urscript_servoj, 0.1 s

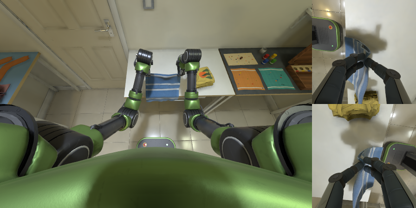R joints -3 22 102 7 -84 170, 633 -181 964, 1 0 -100, -97 -25 -1, 0, tips 0 -10 145, 12 7 147, -12 5 147. L joints -19 24 98 -13 -84 -163, 628 61 963, 1 0 -100, 100 2 1, 0, tips 0 11 145, 12 -5 146, -12 -7 146. Torso joints 619. Base. Head 0 66. Camera 94 -1 1602, 40 0 -91, 0 -100 0
servoj([-0.0471, 0.3828, 1.7842, 0.1308, -1.4706, 2.9704]) # right
rq_move(255) # right
set_thumb([0.000, -0.010, 0.145]) # right
set_index([0.012, 0.007, 0.147]) # right
set_middle([-0.012, 0.005, 0.147]) # right
servoj([-0.3290, 0.4265, 1.7096, -0.2263, -1.4631, -2.8449]) # left
rq_move(255) # left
set_thumb([0.000, 0.011, 0.145]) # left
set_index([0.012, -0.005, 0.146]) # left
set_middle([-0.012, -0.007, 0.146]) # left
set_torso([0.619])
set_base([0.000, 0.000, 0.0000])
set_head([-0.0014, 1.1517])

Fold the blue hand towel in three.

servoj([-0.0461, 0.3894, 1.7428, 0.1334, -1.4370, 2.9639]) # right
set_thumb([0.000, 0.019, 0.129]) # right
set_index([0.012, -0.015, 0.135]) # right
set_middle([-0.012, -0.017, 0.135]) # right
servoj([-0.3251, 0.4335, 1.6687, -0.2251, -1.4304, -2.8406]) # left
set_thumb([0.000, -0.016, 0.130]) # left
set_index([0.012, 0.016, 0.135]) # left
set_middle([-0.012, 0.014, 0.135]) # left
